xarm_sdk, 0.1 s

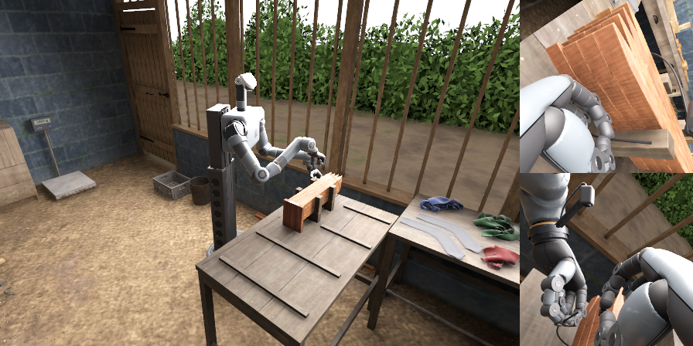R 549 32 1003, 12 -5 -99, 50 86 1, 0, tips 17 36 107, 25 54 109, 6 44 66, -13 42 58. L 537 32 917, -16 -99 2, -84 15 53, 0, tips 16 -41 108, 24 -49 109, 6 -45 63, -14 -43 56. Base. Camera 719 -1724 1815, -27 86 -44, 95 30 0
right.set_servo_cartesian([548.9, 31.9, 1003.0, 179.3, 7.4, 149.8])
right.set_gripper_position(0)
right.move_thumb(17.5, 35.8, 106.9)
right.move_index(24.6, 54.2, 109.3)
right.move_middle(5.6, 44.1, 65.5)
right.move_ring(-13.5, 42.2, 58.2)
left.set_servo_cartesian([536.5, 31.8, 917.3, 87.6, -58.3, -7.1])
left.set_gripper_position(0)
left.move_thumb(15.6, -40.5, 108.0)
left.move_index(24.1, -48.9, 108.8)
left.move_middle(5.6, -45.2, 63.1)
left.move_ring(-13.5, -42.5, 56.0)
base.move(0.0, 0.0, 0.0)

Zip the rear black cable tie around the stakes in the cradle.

right.set_servo_cartesian([536.3, 36.8, 997.4, 179.1, 11.2, 149.7])
right.set_gripper_position(1)
right.move_thumb(18.2, 38.9, 105.9)
right.move_index(24.6, 50.3, 107.2)
right.move_middle(5.6, 44.1, 65.4)
right.move_ring(-13.2, 41.5, 58.9)
left.set_servo_cartesian([539.1, 31.5, 918.5, 86.2, -56.7, -3.6])
left.move_thumb(18.8, -49.2, 103.3)
left.move_index(23.2, -41.1, 103.6)
left.move_middle(5.6, -45.0, 63.7)
left.move_ring(-13.3, -41.8, 56.7)
